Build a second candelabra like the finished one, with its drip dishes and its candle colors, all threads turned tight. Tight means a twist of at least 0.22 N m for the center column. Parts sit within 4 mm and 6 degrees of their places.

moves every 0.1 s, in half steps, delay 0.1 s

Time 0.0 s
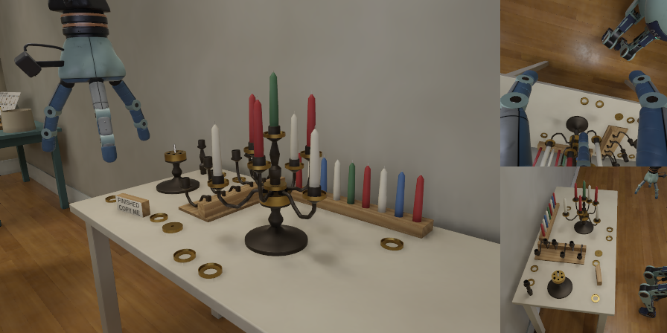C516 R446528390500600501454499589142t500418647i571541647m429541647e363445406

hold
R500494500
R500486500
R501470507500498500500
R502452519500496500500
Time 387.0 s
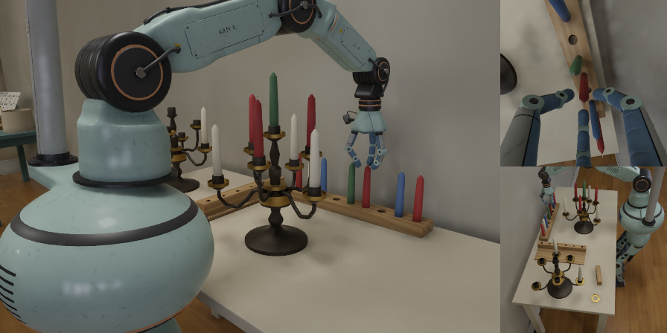C516 R582576513500600500600500496034t500475646i522512647m478512647e521478463

R500566500
R499552498
R500532500
R500514500
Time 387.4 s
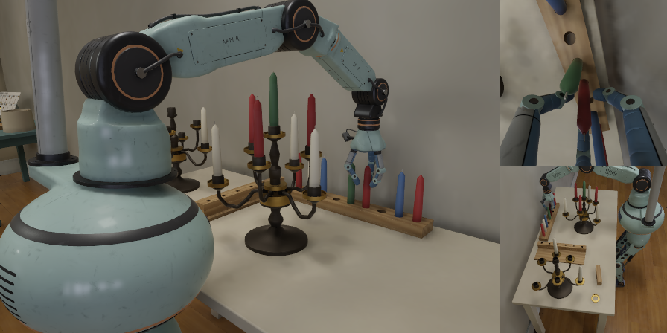C516 R582587513500600500600500496034t500475646i522512647m478512647e522485465

hold
hold
R500500500t500504501i495497500m505497500
hold
Rt500505500m505497500
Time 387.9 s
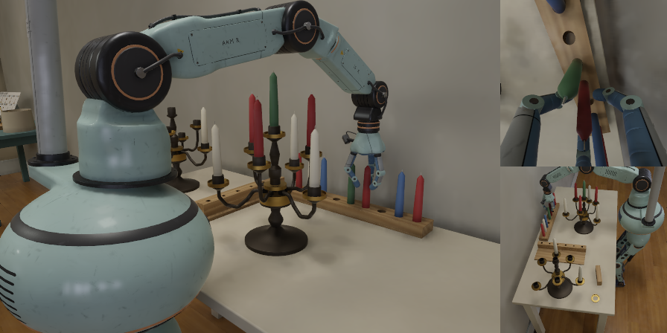C516 R582587513500600500600500496030t500477647i520511647m480511647e522485465

Rt500506500i495497500m506497500
Rt500506500i495497500m506497500
Rt500505500i495497500m506497500
Rt500506499i497499499m504498499
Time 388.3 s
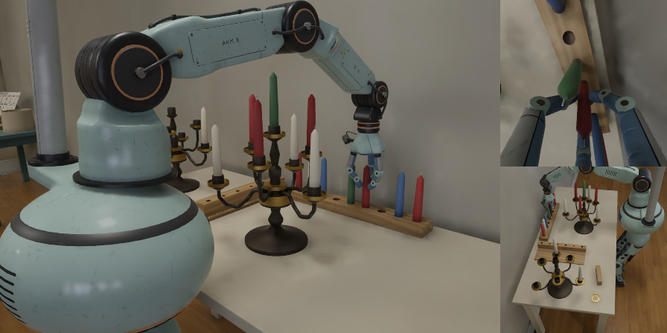C516 R582587513500600500600500496017t500483647i515508647m486508648e522485465

Rt500504498i495497497m506497497
Rt500507496i490494494m511494493
Rt500510494i485491491m515491490
R500498500t500511495
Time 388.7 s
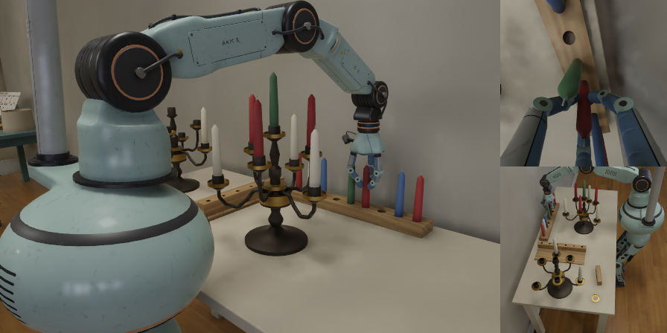C516 R582587513500600500600500496015t500485647i514508647m487508647e522485465

R500492500t500511495m514492492
R500482500
R500468500
R500456500
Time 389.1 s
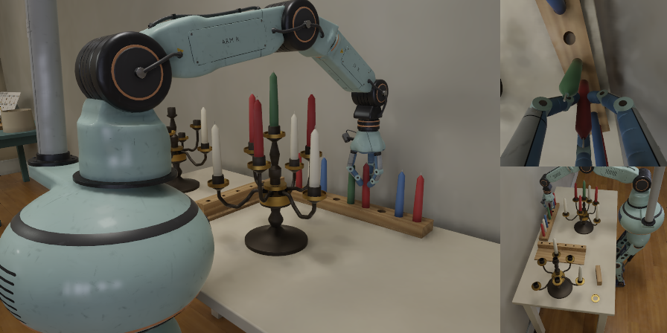C516 R582585513500600500600500496014t500485646i514507646m488507646e522482464

R500450500
R500452500
R500462500
R500476500
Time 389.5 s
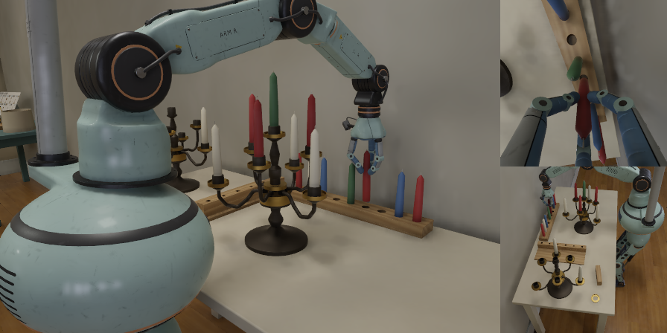C516 R582575513500600500600500496014t500485646i514507646m488507646e521476463

R500490500
hold
hold
R500492500
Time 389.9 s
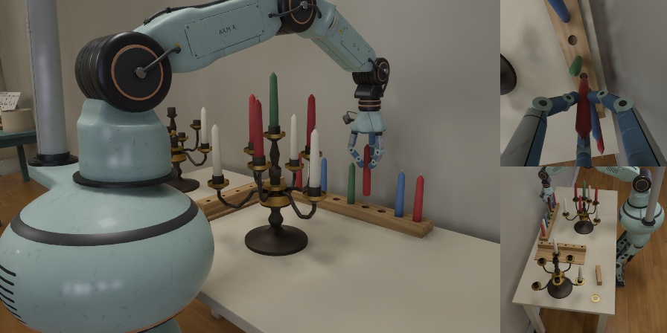C516 R582572513500600500600500496014t500485646i514507646m488507646e520475463

R500482500
R500464500500498500500
R500444500500496500500
R493426503500494500500i485493492m513491492
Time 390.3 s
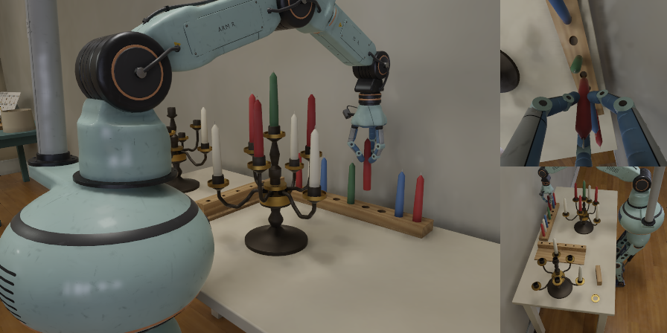C516 R582565513500600500600500498014t500485646i514507646m488507646e519471462

R481416508500492500500
R457422517500490500500
R435434524500488500500
R413452531498488501500
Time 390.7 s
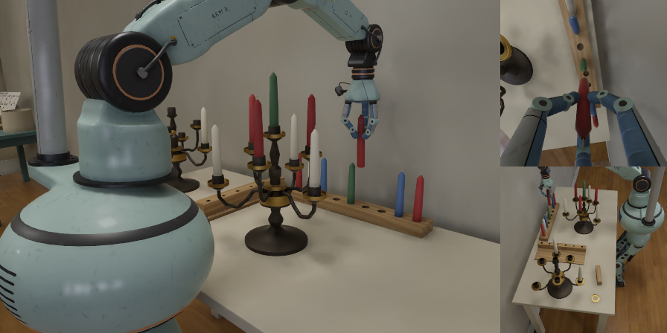C516 R576550516501600500600499504014t500485646i513508646m487507647e515462461

R396466540498486501500
R388474543498488501500
R384476544501488502500
R384478544501488502500
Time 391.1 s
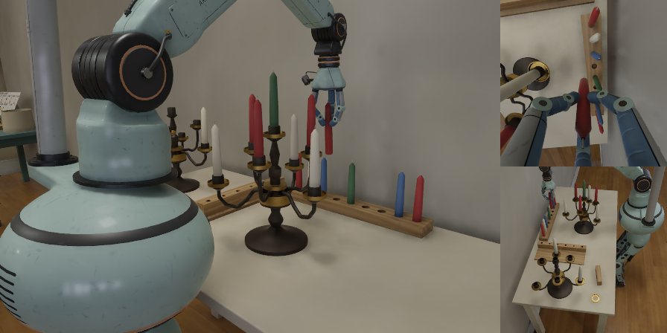C516 R553543525501600500599499513014t500485646i513508646m487507647e502449463

R384478544500488503500
R386478543498488501500
R386478543500488500500
R384476544501488502500
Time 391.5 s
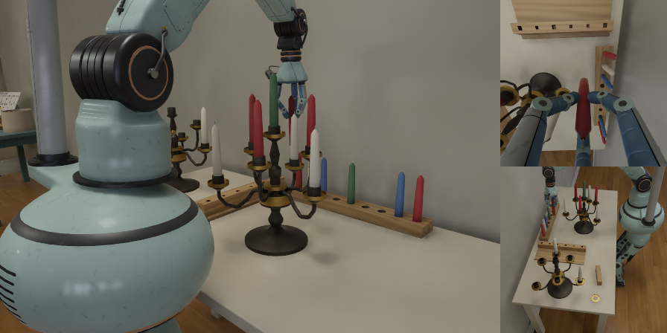C516 R524537535501600500597499524014t500485646i513508646m487507647e486440465

R384476544500488503500
R384478544498488501500m514493493
R384478544500486500500
R383478542501486502500
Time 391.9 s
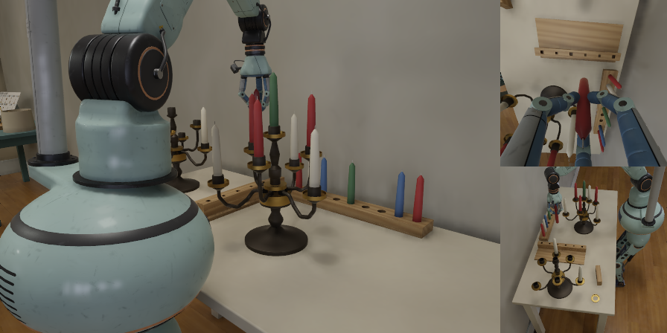C516 R502533544501600500595499532014t500485646i513508646m487507647e478438467

R386478543501488502500
R383478545501488502500
R384478544500488503500
R384478544500488503500
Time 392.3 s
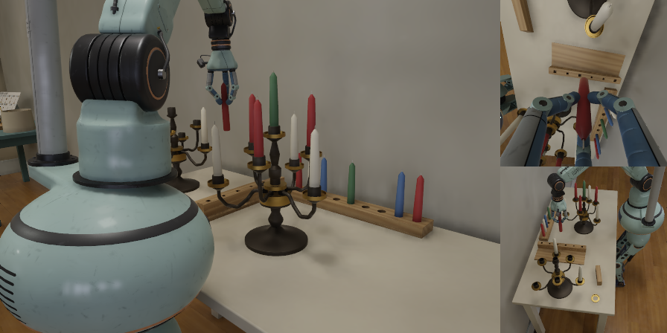C516 R473527554500600500591500542014t500485646i513508646m487507647e464439472

R387478544500488500500
R383478545500488500500
R387478544501488502500
R390482542501488502500
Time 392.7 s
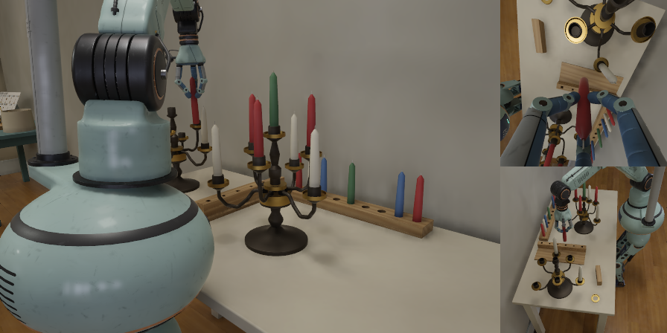C516 R448522564500600500587500550014t500485646i513508646m487507647e452445479

R396486540501490502500
R415496532500492500500
R438506524500492500500
R461516516
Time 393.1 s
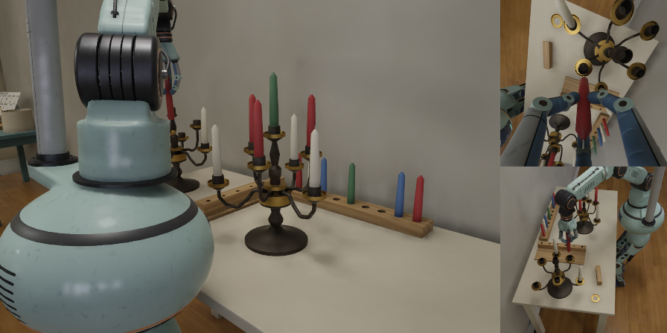C516 R429521571501600500583500556014t500485646i513508646m487507647e442455485

R482520507
R494518502
R498512501
R500506500
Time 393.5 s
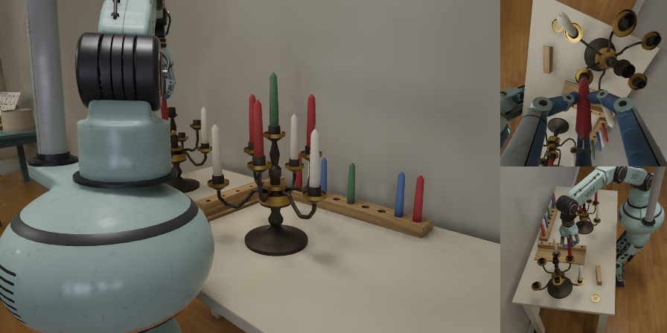C516 R427525572500600500583500556014t500485646i513508646m487507647e441457487

Ri487492493m515492492
hold
hold
R502502499
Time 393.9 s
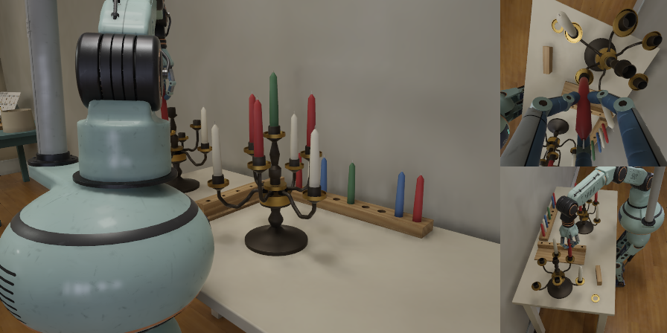C516 R427525572500600500583500556014t500485646i513508646m487507647e441457487

R503506498
R506508498
R506508498
R502506499
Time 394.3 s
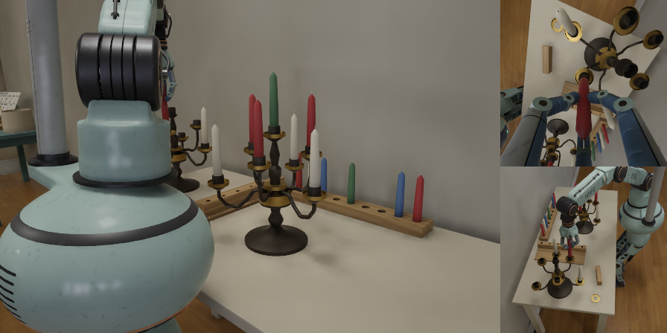C516 R428527571500600500583500556014t500485646i513508646m487507647e442457486

R500506500
R500508500
R500510500
R500510500
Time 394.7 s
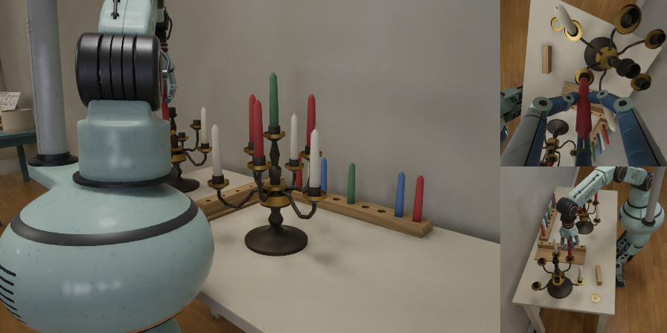C516 R428528571500600500583500556014t500485646i513508646m487507647e442457486

R500510497
R501510494
R501510494
R501510494
